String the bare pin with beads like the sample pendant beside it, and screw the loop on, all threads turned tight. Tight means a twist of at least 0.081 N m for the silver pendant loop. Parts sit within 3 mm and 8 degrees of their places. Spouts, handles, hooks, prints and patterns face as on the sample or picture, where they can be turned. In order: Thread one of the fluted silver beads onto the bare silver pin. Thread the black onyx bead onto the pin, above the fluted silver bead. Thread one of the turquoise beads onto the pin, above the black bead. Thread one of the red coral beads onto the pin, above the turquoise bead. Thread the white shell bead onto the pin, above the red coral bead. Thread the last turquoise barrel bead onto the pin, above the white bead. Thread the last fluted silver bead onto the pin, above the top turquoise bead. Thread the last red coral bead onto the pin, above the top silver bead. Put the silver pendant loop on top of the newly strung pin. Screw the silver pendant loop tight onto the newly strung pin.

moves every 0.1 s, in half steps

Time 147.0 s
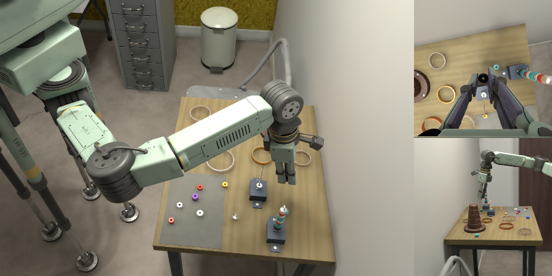C550 R553686382522597493471500404019e459648354

R425430520
R425444518
R441476515
R466504508
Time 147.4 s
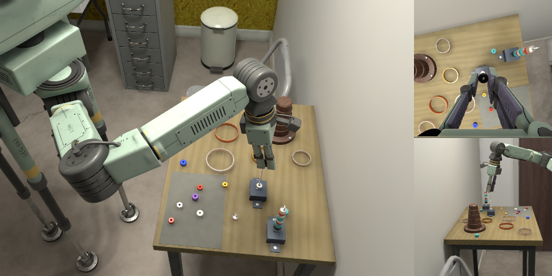C550 R540678385522597493471500404019e449642351

R486514503
hold
hold
R500500500
R500502500
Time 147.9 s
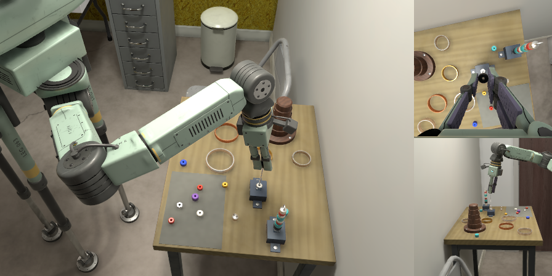C550 R539679386521597494471500404019e448642350

R500508500
R500512500
R500516500
R500518500
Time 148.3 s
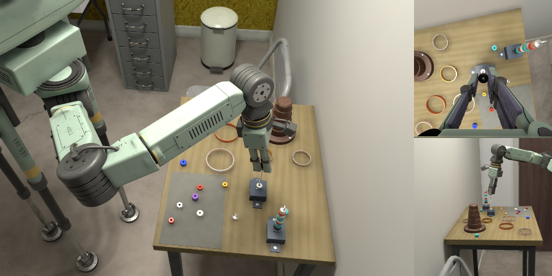C550 R539682386522597494471500404019e448643349

R500528500
R500540500
R500554500
R500566500
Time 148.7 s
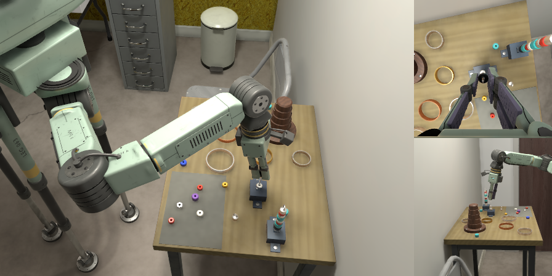C550 R539691386521597494471500404019e447647348

R500566502e500536490
R500560500e502534492
R500542500
R500526500
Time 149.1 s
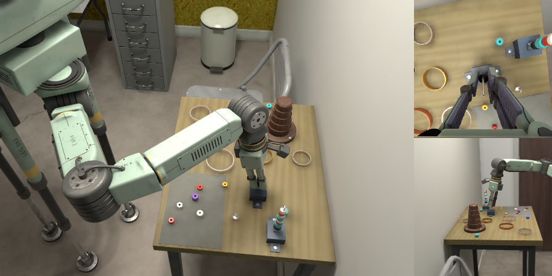C550 R539702386522597494471500404019e447653346

R500512500
hold
hold
R500502500500500500517
